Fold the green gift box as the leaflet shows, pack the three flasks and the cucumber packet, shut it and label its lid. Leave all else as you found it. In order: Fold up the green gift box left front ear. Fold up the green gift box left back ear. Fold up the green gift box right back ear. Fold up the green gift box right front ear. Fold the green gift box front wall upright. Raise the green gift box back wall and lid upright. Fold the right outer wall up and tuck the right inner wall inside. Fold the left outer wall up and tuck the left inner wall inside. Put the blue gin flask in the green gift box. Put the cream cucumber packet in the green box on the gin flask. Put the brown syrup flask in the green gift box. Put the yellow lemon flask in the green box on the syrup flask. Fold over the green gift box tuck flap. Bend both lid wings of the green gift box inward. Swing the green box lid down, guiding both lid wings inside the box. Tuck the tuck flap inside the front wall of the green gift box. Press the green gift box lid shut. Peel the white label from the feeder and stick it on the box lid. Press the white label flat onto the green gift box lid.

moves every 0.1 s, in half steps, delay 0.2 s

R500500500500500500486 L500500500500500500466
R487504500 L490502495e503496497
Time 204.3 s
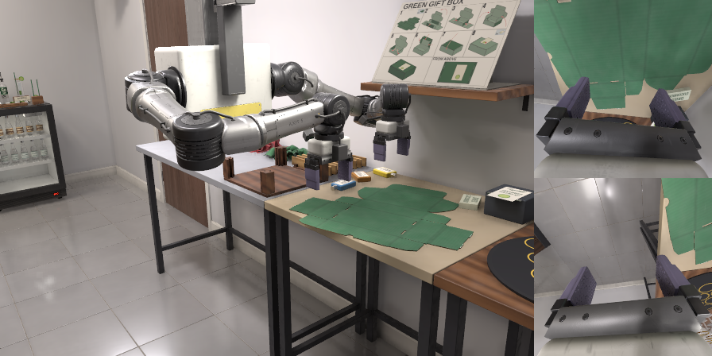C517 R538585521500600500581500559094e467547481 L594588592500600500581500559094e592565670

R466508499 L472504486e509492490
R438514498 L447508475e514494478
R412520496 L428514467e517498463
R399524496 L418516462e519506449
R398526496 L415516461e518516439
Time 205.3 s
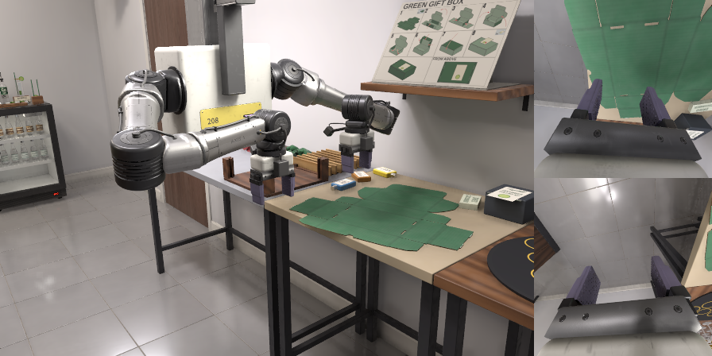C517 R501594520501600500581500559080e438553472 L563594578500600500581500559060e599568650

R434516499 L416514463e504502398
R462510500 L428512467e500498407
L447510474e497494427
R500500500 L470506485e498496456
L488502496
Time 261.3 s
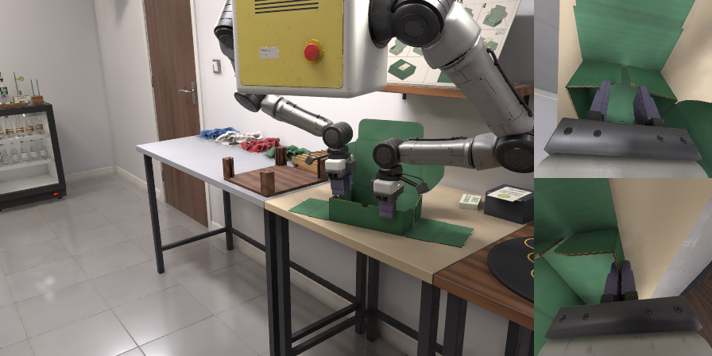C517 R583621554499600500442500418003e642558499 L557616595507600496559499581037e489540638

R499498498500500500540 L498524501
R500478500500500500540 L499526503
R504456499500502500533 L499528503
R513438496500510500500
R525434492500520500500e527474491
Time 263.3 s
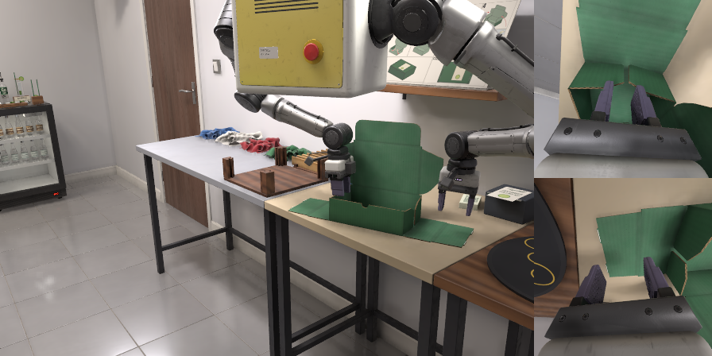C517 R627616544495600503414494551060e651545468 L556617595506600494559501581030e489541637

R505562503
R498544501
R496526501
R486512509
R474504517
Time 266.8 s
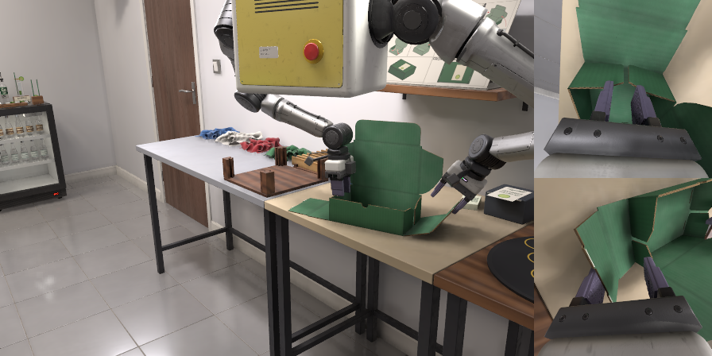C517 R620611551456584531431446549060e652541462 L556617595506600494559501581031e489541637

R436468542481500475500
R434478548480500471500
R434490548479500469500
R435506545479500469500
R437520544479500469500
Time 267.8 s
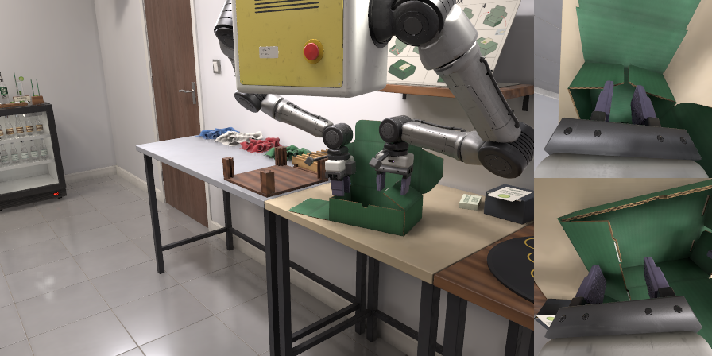C517 R589610573501600500418501557060e636562503 L556617595506600494559501581030e489541637

R494558502492500488460e476510523
R506556494496500493460
R521552482497500497500
R537542471497500499500
R544530466
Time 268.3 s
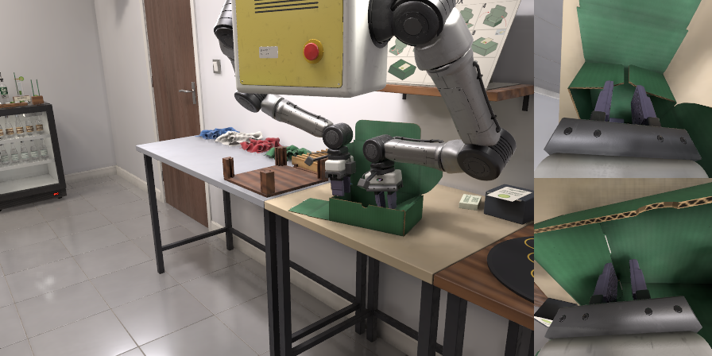C517 R588624574514599490419517556018e628566512 L556617595506600494559502581031e489541637

R540514470
R533502474
R533494478499500498500
R531490479499500496500
R526492483496500495500
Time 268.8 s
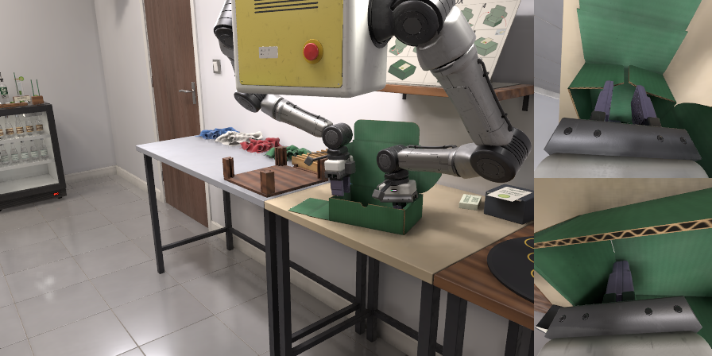C517 R598629566514598490419517556000e633564503 L556617595506600494559502581031e489541637

R523498486496500495500
R521508487496500495500
R521516487496500493500
R515518489496500493500
R511520490
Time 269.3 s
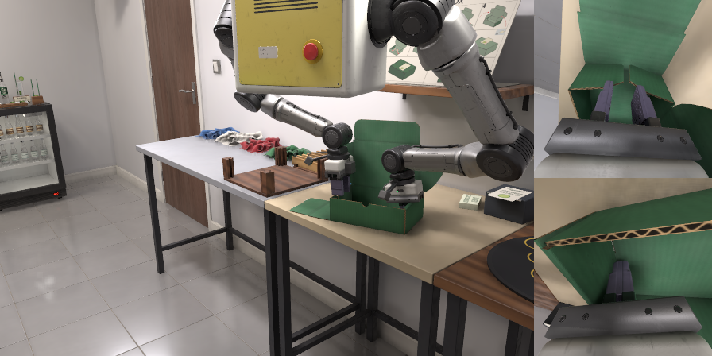C517 R601629564517598488420520556000e635564501 L556617595506600494559501581031e489541637

R511522488496500495500
R510526486e499502503
R508528487
R506530487
hold
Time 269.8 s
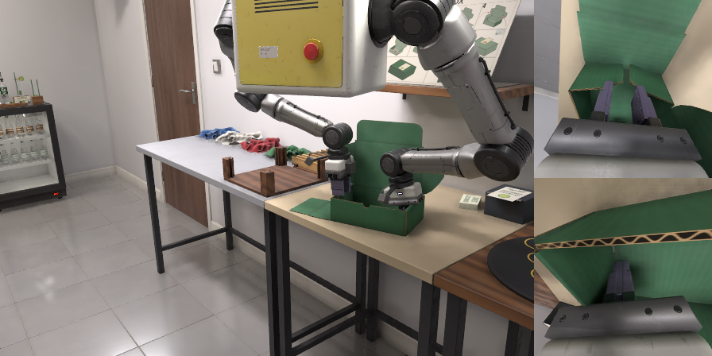C517 R601631565519597487420524555000e633564503 L556617595506600494559501581032e489541637

hold
R506532485
R504534488
R504536488
hold
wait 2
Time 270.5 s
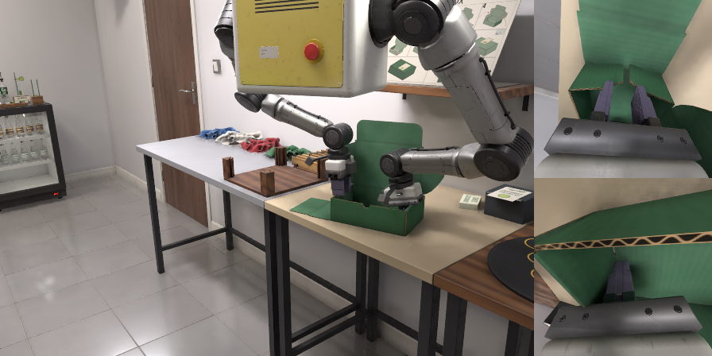C517 R601631564520597486420524555000e633564503 L557617595506600494559501581031e489541637

R504536488
hold
hold
R504538488
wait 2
R502516493501502502500
R499496498501502504500
R503486497504502505500
R509482495504500505500
R515488489
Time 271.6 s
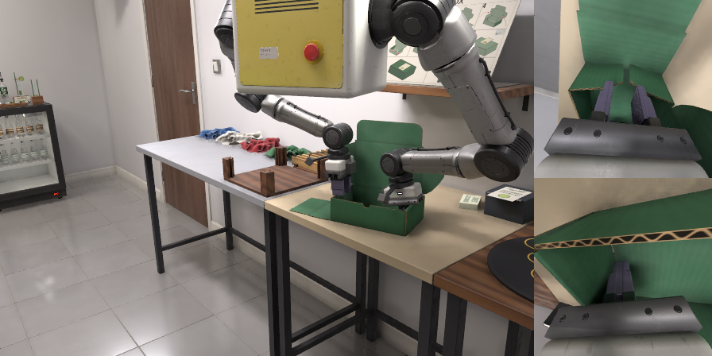C517 R601631565518597487420523556000e634564503 L557617595506600494559501581031e489541637

R519498487499502498500
R522508484496502495500
R521516487496500495500
R515520489496500495500
R513522489496500493500
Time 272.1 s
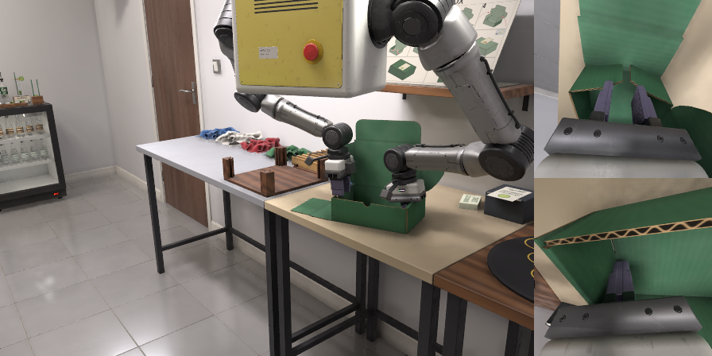C517 R602628564517598488420520557000e635563501 L557617595506600494559501581032e489541637

R511522488
R510526486
R508530485
R508530485
R506530485
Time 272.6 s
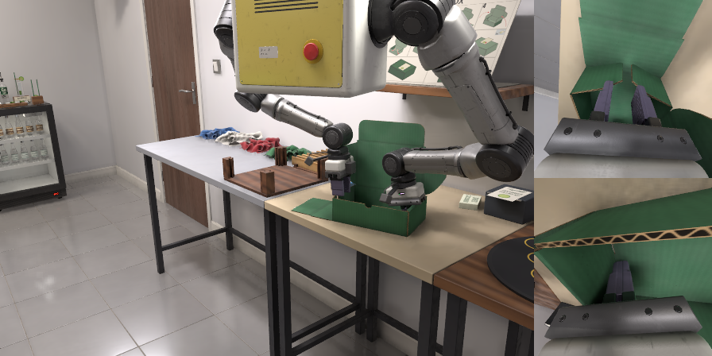C517 R603631564519597487420523556000e634564501 L556617595506600494559501581032e489541637

hold
hold
R506532485
R506534485
R506536485
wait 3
R506538485
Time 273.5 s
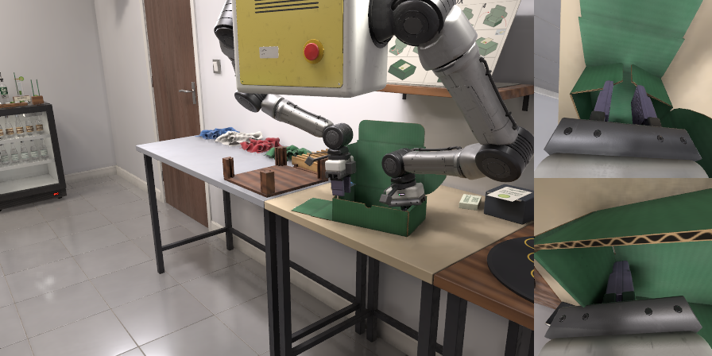C517 R603631564520597486421524556000e634564502 L557617595506600494559502581031e489541637

hold
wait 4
R506540485
hold
hold
R508532485497500499500
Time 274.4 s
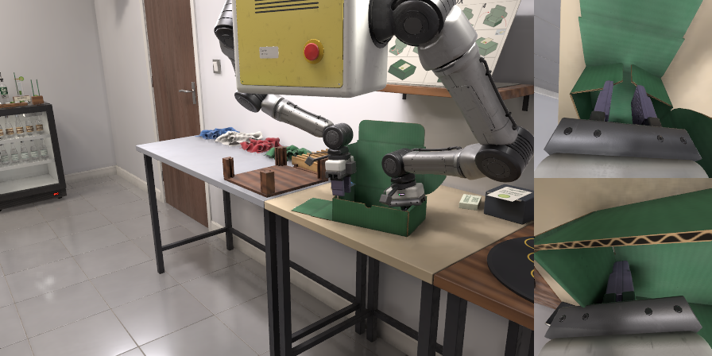C517 R603631564520597486421524556000e634564502 L557617595506600494559502581031e489541637

R509526484496502495500
R513524481493502492500e500500506
R516524480492500488500
R515526480
R515530480
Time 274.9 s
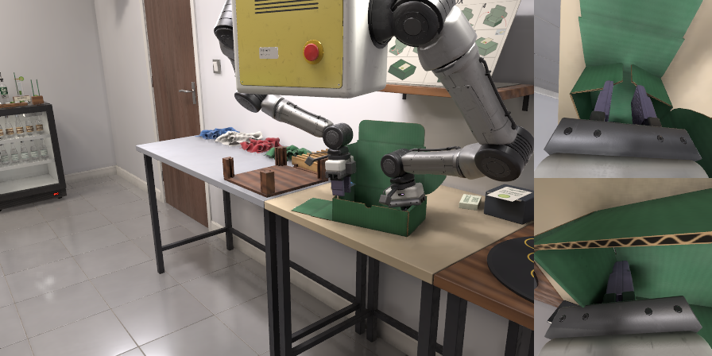C517 R603631564523596484421527555000e634564503 L557617595506600494559502581031e489541637

R515534480496502495500
R513536481
hold
hold
R513524483500500500500 L497530499
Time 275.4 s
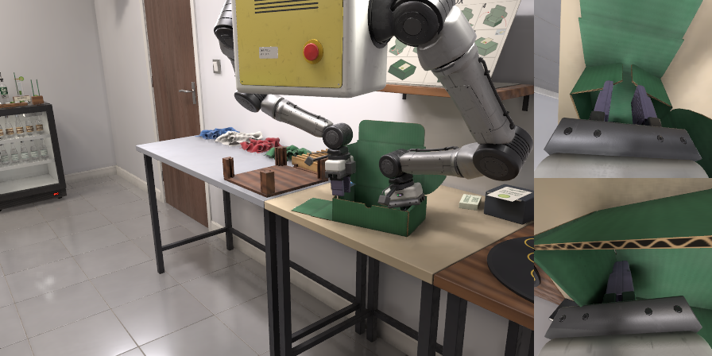C517 R603631564524595483422530555000e633564504 L556617595506600494559501581032e489541637

R515512487504500505500 L497532499
R515500487504500507500
R516492486504500507500
R518494484
R518500485
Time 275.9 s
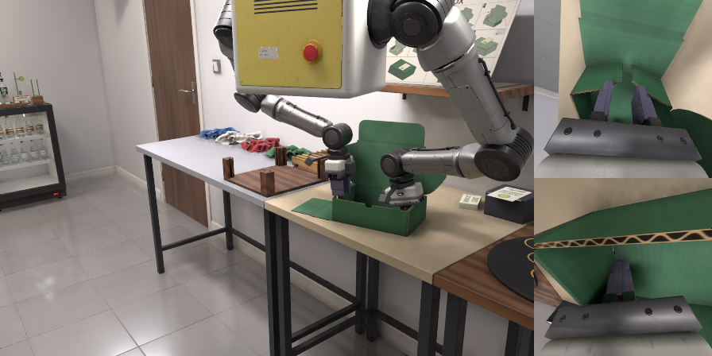C517 R603630564520597486421525556000e635564502 L556617595506600494559501581032e489541637

R515510489499500498500
R517518488497500497500
R516522486
R518526484496500495500
R518532484
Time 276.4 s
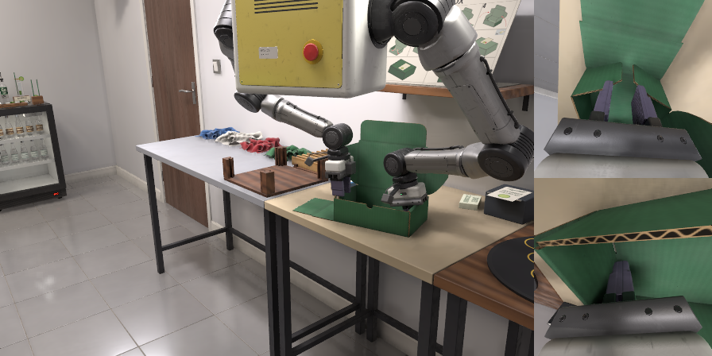C517 R604631563520597486421524556000e635563501 L557617595507600494559501581032e489541637

R519536481
hold
hold
R516538484
R516540486
L496530499
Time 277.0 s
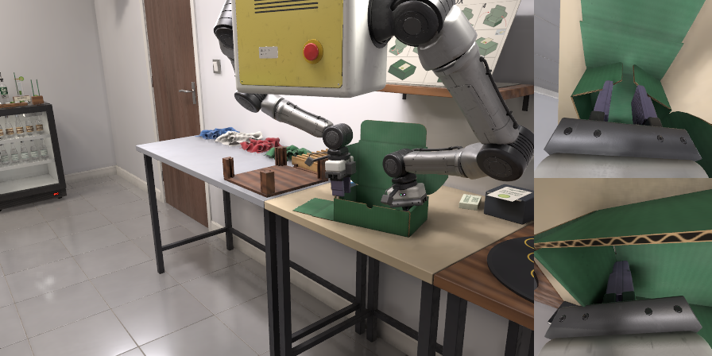C517 R604631563521597485421526556000e635564502 L557617595506600493559502581032e489541637

hold
hold
L501500496500500500500
hold
R514534485
L501506496
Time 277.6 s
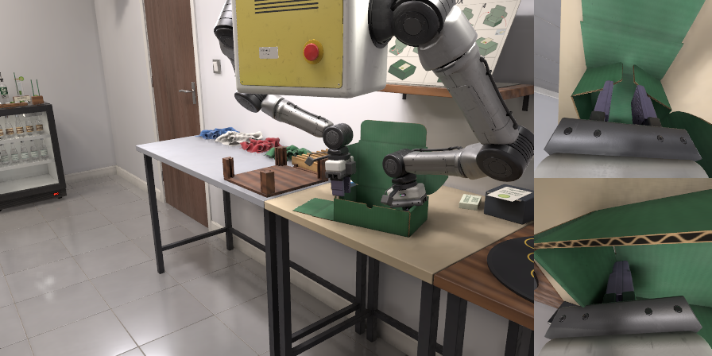C517 R604632563521597485421526556000e634564502 L557617595505600493559503581031e489541638

hold
L501500496500500500500
hold
R512534485
hold
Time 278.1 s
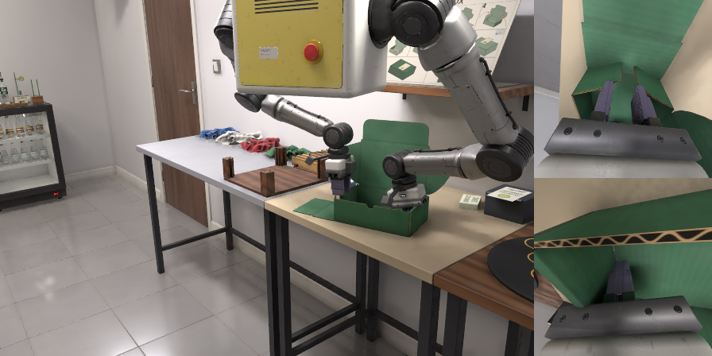C517 R604632563522596485421527555000e634564502 L557617595506600493559502581031e489541637

L501504496500500500510
R512528485 L499518498501500497500
R513522487 L496532501503498497500
R511516488 L494530500
R509510489
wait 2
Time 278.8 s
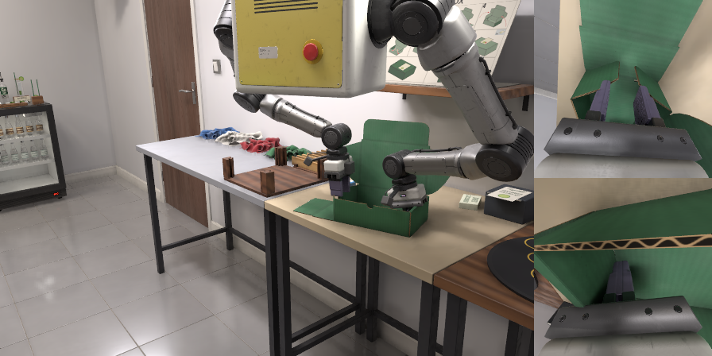C517 R604632563521597485421526556000e634564502 L556617596506600495558501581039e488541637

R511510488
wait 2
R504508494508502512500 L506522494501500497491
R498504501519502525500 L510518492
R494504502520500529500 L521516487
R491504503520500527500 L527514480
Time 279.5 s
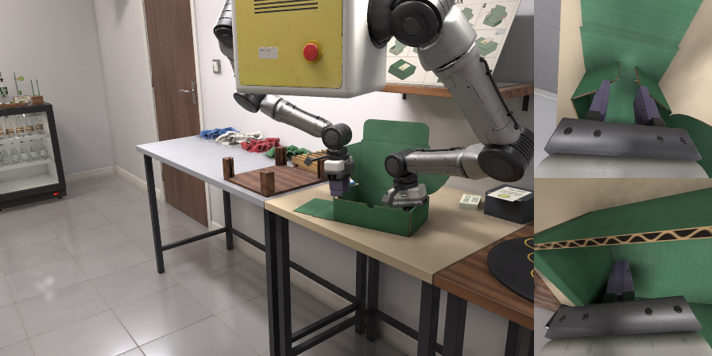C517 R603631564513599491420516558000e636563498 L556617596506600495558501581038e489541637

R493512498512500517500 L528514482
R496516495505500509500 L531514479
R496520493 L527514480
R496522493 L519512487
R494524494 L508498497
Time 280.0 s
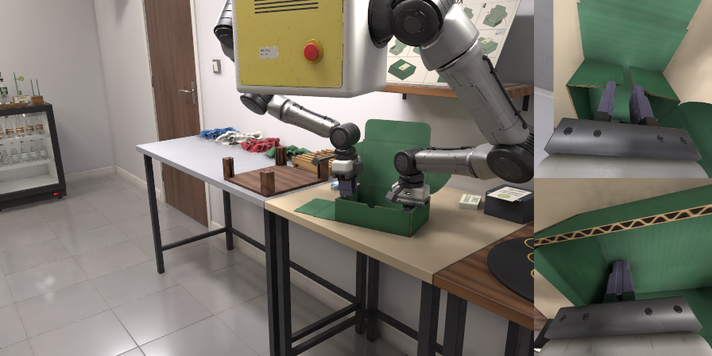C517 R602630565501600500419501558000e637563494 L562617592506600495558500581026e494543636

L497478505499498498532
L479462520500490500500
R494522494 L457456529501478502500
L450468534501460504500
L456484532502446506500e449492506
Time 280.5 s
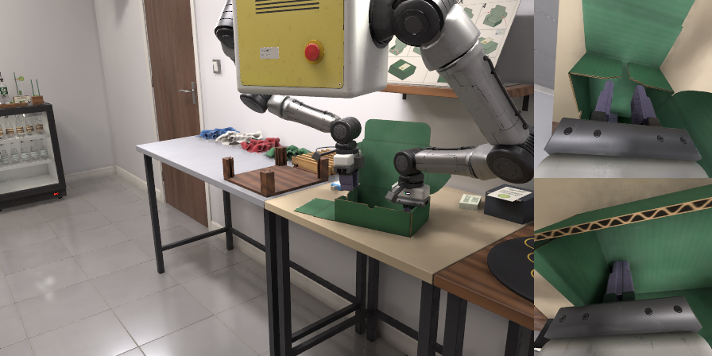C517 R602630565502600499419502558000e637563495 L561611593507600495554500584032e493541637

L457494529500440506500e454496503
L457496529500438506500
L457500529503438508500
L460504526502438506500
L463510523497438503500
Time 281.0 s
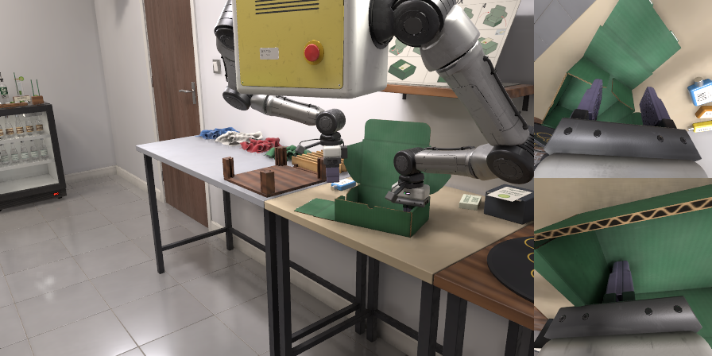C517 R602630565502600499419502558000e637563495 L549607603503600499504501600060e479539639

L463516523496438499500
L467522522495438497500
L468528519495438497500
L470530518495438497500e461506484
L470532518497442499500e465504484
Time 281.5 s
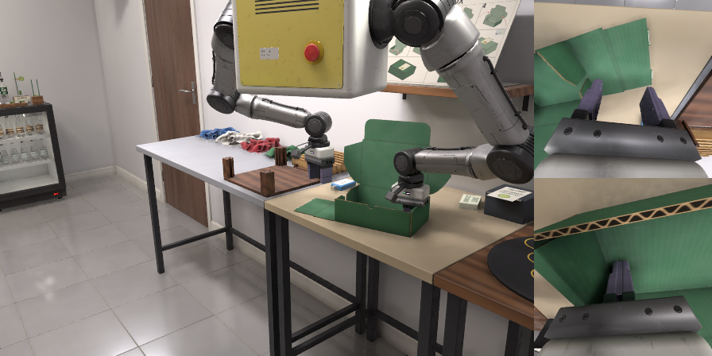C517 R602630565502600499419502558000e637563495 L540610609503600497448504585060e466541635

L474550517497458499500e477512482
L477572512497476499500e489522480
L487574504e502526482
L496564499
L499544498
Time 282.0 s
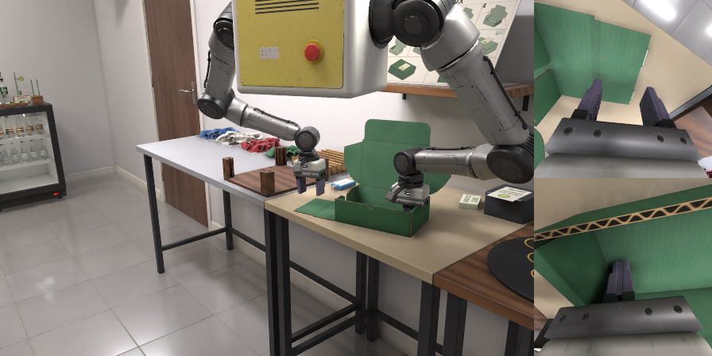C517 R602630565502600499419502558000e637563495 L534624614505600496419507558060e458544630

L501526496
L513512487
L525504479
L521502482
hold
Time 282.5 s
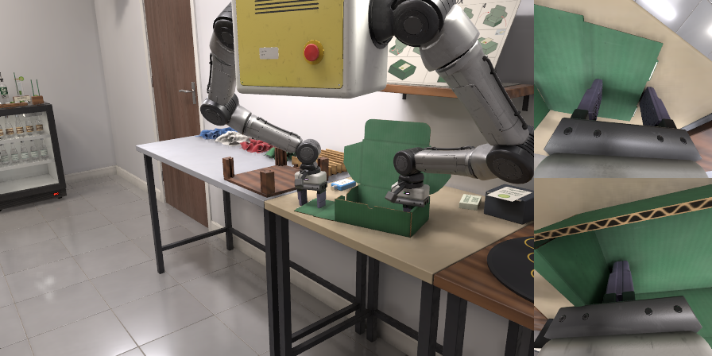C517 R601630565502600499419502558000e637563495 L536633612505600496419506559061e461549628

hold
R494524494 L511492490
R494526494 L511484490
L515470489
L520458485
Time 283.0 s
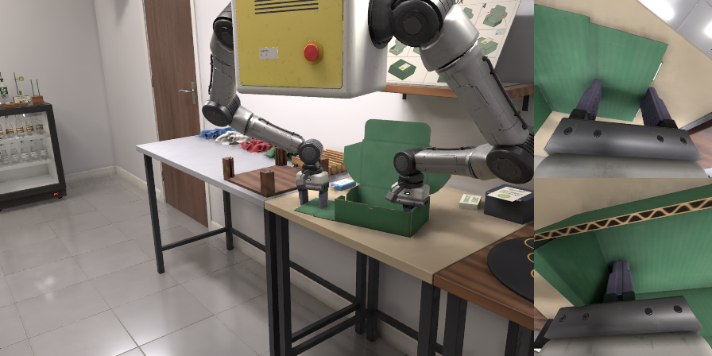C517 R601630565502600499419502558000e637563495 L536632612504600497419504558062e463550627

L528452478496500493500
L528460478495500491500
L503500495495500491507
L477540514495500491500e476492498
L473552515495500491500
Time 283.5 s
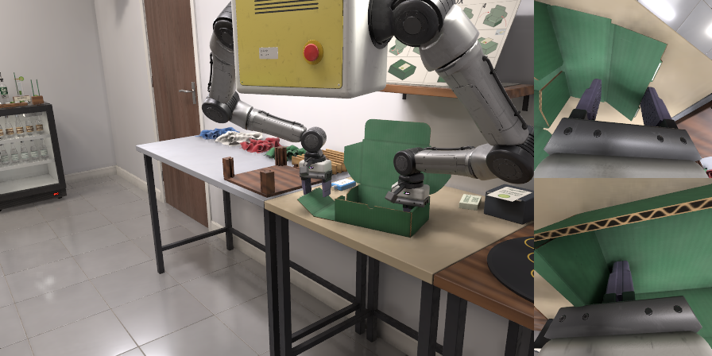C517 R601630565502600499419502558000e637563495 L539622610505600496419506558062e462547629

L485540507496500495500
L494524500497500497500
L499508496496500495500
L506496492489500487500
L511488490484500478500
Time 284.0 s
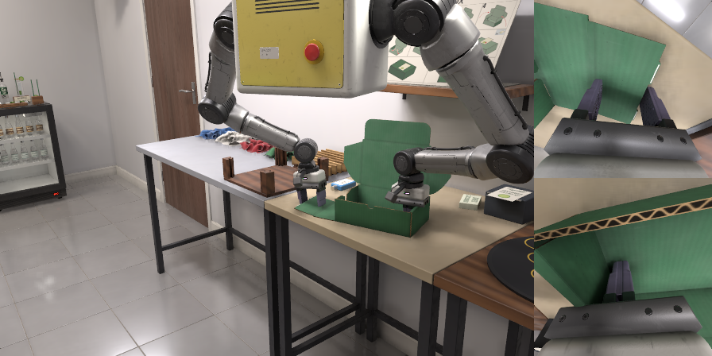C517 R602630565502600499419502558000e636563495 L536632613511599492420513558060e459548628

L511470490483500474500
L515452487480500473500
L518444484480500473500
L521442482483500474500
L527438478484500478500
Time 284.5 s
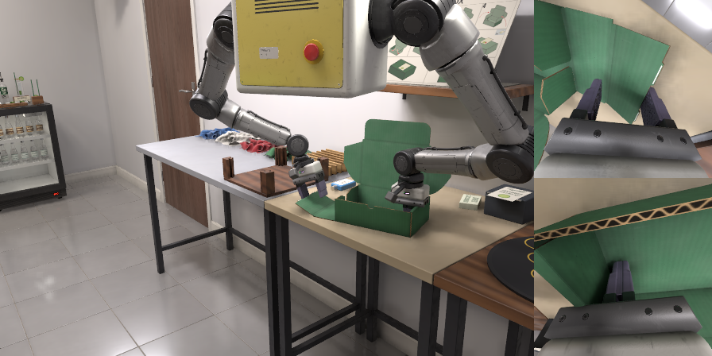C517 R602630565502600499419502558000e637563495 L538624611530593478425537554061e453544628

L528440476485500482500
L520462483492500488500
L506488492
hold
hold
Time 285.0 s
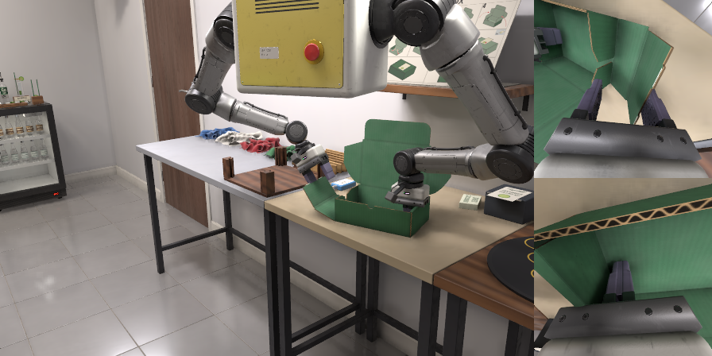C517 R602630565502600499419502558000e636563495 L544611607544584469432554549060e449539629

L521480480501500504500
L543460465505500509500e542512511
L557458456512500517500
L559468455519500525500
L564480451520500529500
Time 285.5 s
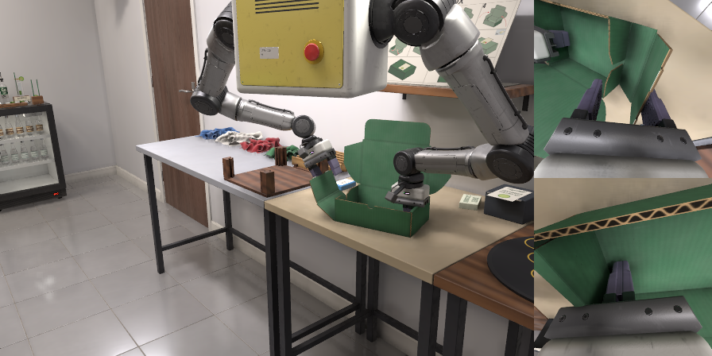C517 R602630565502600499419502558000e637563495 L550605602540587471429550551060e453541631

L566492451520500529500
L564506451521500531500
L561520454523500530500e634530478
L552534459520500529500e621524470
L542546467520500527460e604522463
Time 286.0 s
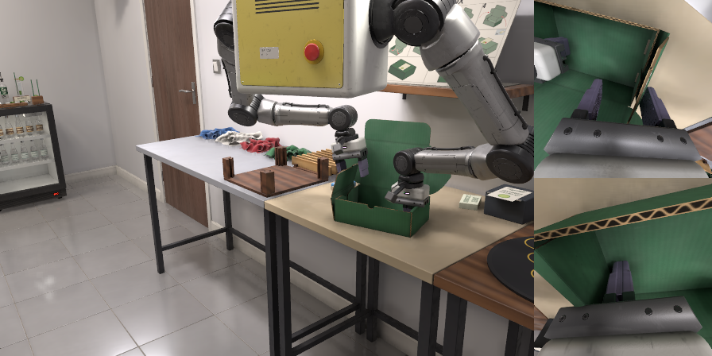C517 R602630565502600499419502558000e636563495 L567603590515598489420519557060e483551630

L528554476518500523460e582518462
L518556484516500522460
L509558490512500517500
L502558493508500512460
L489556504505500509460
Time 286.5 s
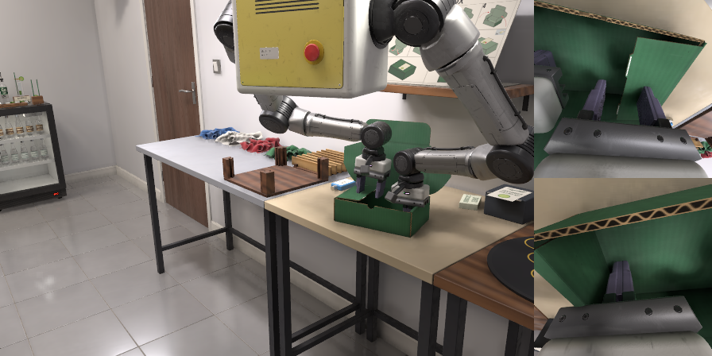C517 R602630565502600499419502558000e637563495 L577616583491599506419489558046e508556621

L475550515504500505468
L461540523
L453528529
L456514527
L463502523
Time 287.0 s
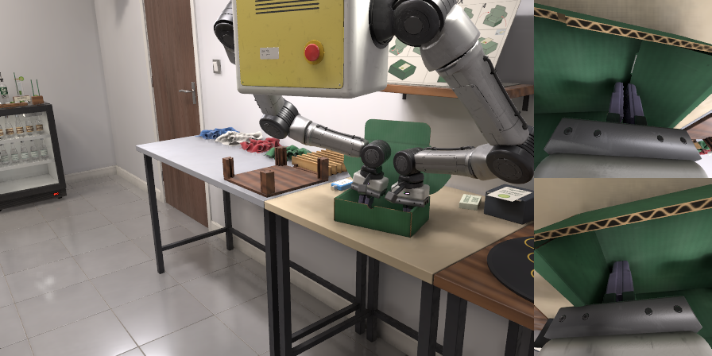C517 R602630565502600499419502558000e636563495 L572628587486598511420482557001e509559616

R495526491 L468494519501500502500e477488520
R497526491 L468492519501500504500
L464498525504500507500
L462504525505500509500
L471512520505498509500
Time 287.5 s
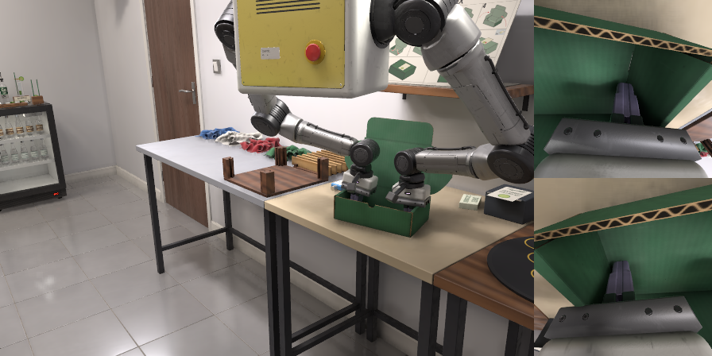C517 R602630565502600499419502558000e636563495 L566627591487599510420484558000e502558621

L479518513504498507500
L484520510504500507500
L484522510505500509500
L484526508
L481530506
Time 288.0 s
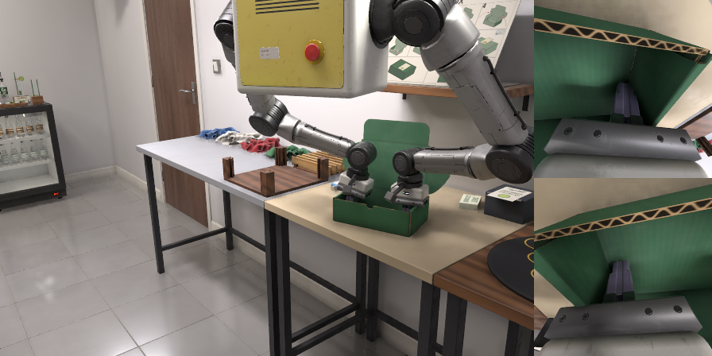C517 R601631565503600499419503558000e636563496 L563630593483598513421479557000e500558621

L482528504
L482528502
hold
hold
R498514494 L493512498492500490500
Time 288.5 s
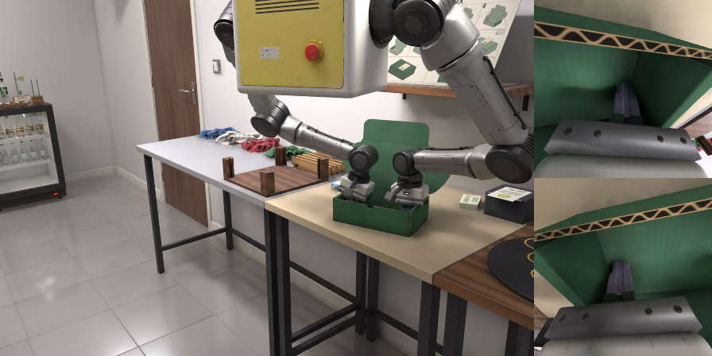C517 R601631565503600499419503558000e636563495 L563632593481597514421476557000e502559619

R496502499 L504500494485500480500
R492484503501500504500 L513480489484500476500
R491464505500500500500 L518458485484500478500e477484518
R496438506501500502500 L516434490488500483500e481476525
R503420503504500505540 L508418499492500488540e482472529
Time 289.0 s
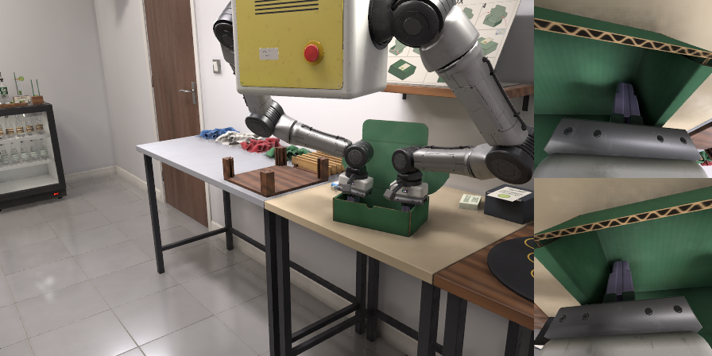C517 R600628565502600498419503558000e637563496 L565629591493600505419492559000e498559621

R515410493504500505540e538468487 L494410506496500495540e479470532
R525412481503500501540e544462481 L478412516499500498540e476466535
R554440465506496498540 L458436537500502500540
R578474449507494496540 L437466557501506502540
R587498439509494495540 L426490563499508503540
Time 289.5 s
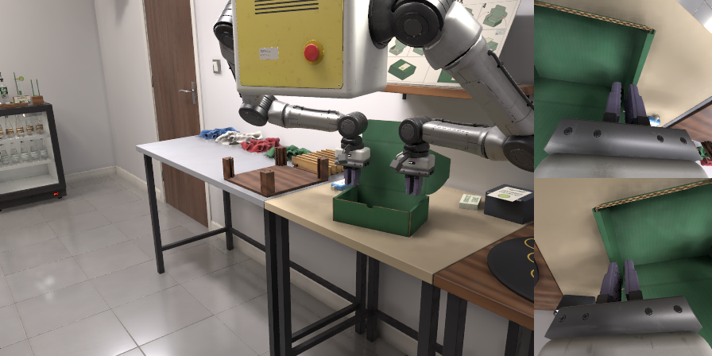C517 R604606563501600501418500558015e645556493 L563606593501600500419501559016e492551630

R590508442509492495539 L422500564498508501540
R597512455508492493500 L424504568500508500540
R602512476508494493500 L427506573500508500500e420452514
R596510514505496496500 L447512581500508500500e443456513
R587508553 L475518589500508500500
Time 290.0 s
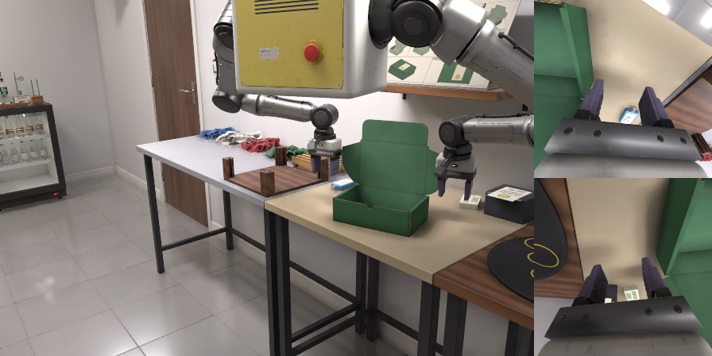C517 R629606549506599510415500552060e655542472 L543604611500600500424500565061e470540636

R579506577 L512524587501508502500
R570504584e505510570 L544530580503506501500
R567506587e501510580 L563532574502506499500
R560506592 L565532573500506500500
R543510597 L565532573500506500500
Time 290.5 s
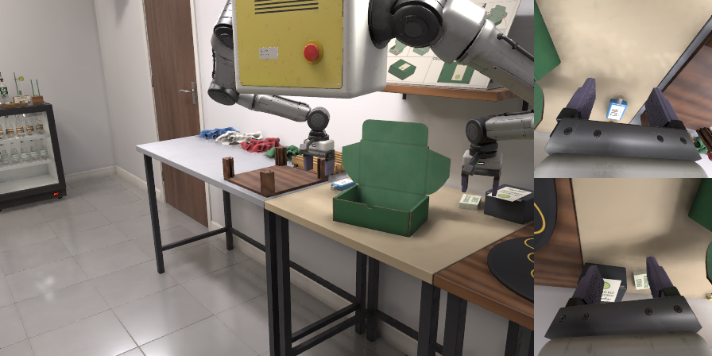C517 R654608568506599511414500551067e658540485 L546611635500600500429500570078e470535640

R530516602 L562532572500506500500
R517518606 L562532572502506499500
R508518605501500497500 L561530570502506499500
R501516586 L551526557502506499500e573504492
R501512559 L536520539500504500500
